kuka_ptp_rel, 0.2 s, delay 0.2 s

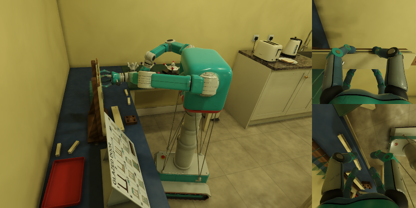R joints 45 78 -53 127 69 -68 -70, 411 -301 888, 28 15 -95, -64 76 -7, 44, tips 0 -29 123, 29 0 123, 0 28 123, -29 0 123. L joints 92 11 -96 68 8 -90 -23, 663 32 1043, 95 30 -1, -21 67 71, 55, tips 0 34 122, 34 0 122, 0 -34 123, -34 0 123. Torso joints 435. Base. Camera 334 1111 1585, -4 -84 -55, -100 0 7

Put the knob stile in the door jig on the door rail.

R: GRIP(43.9)
L: PTP_REL {A1 -0.49, A2 -0.34, A3 -0.22, A4 -0.54, A5 -0.34, A6 0.19, A7 0.29}
L: GRIP(40.0)
